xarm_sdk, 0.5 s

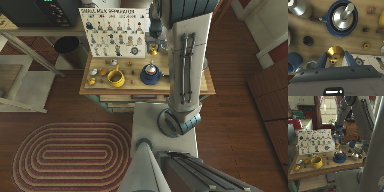R 507 119 154, 0 0 -100, -20 98 0, 57. Base. Head 3 69. Camera -21 153 678, 36 2 -93, 5 -100 0
arm.set_servo_cartesian([506.9, 119.3, 153.6, -179.9, 0.0, -168.5])
arm.set_gripper_position(439)
base.move(0.0, 0.0, 0.0)
head.move(3.0, 68.8)

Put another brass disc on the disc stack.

arm.set_servo_cartesian([412.7, 128.0, 222.4, -179.8, -0.2, -168.5])
arm.set_gripper_position(393)
